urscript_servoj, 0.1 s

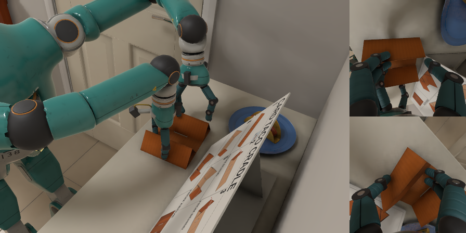R joints 124 -1 -74 51 95 -91 -58, 433 227 28, 0 0 -100, -73 69 0, 72, tips 0 -45 146, 12 44 146, -12 44 146. L joints 66 103 -36 118 -76 73 44, 459 342 68, 24 -17 -96, 97 13 22, 72, tips 0 45 146, 12 -44 146, -12 -44 147. Torso joints 417. Base. Camera 797 -266 686, -41 61 -68, 81 59 5
servoj([2.1590, -0.0250, -1.2874, 0.8882, 1.6624, -1.5917, -1.0147]) # right
rq_move(109) # right
set_thumb([0.000, -0.045, 0.146]) # right
set_index([0.012, 0.044, 0.146]) # right
set_middle([-0.012, 0.044, 0.146]) # right
servoj([1.1582, 1.7917, -0.6231, 2.0508, -1.3350, 1.2751, 0.7762]) # left
rq_move(110) # left
set_thumb([0.000, 0.045, 0.146]) # left
set_index([0.012, -0.044, 0.146]) # left
set_middle([-0.012, -0.044, 0.147]) # left
set_torso([0.417])
set_base([0.000, 0.000, 0.0000])

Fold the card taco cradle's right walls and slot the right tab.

servoj([2.1509, -0.0044, -1.2876, 0.9194, 1.6597, -1.5924, -1.0054]) # right
rq_move(110) # right
set_index([0.012, 0.043, 0.146]) # right
servoj([1.1477, 1.7943, -0.6283, 2.0616, -1.3466, 1.2490, 0.7861]) # left
rq_move(106) # left
set_thumb([0.000, 0.044, 0.146]) # left
set_index([0.012, -0.050, 0.147]) # left
set_middle([-0.012, -0.041, 0.147]) # left
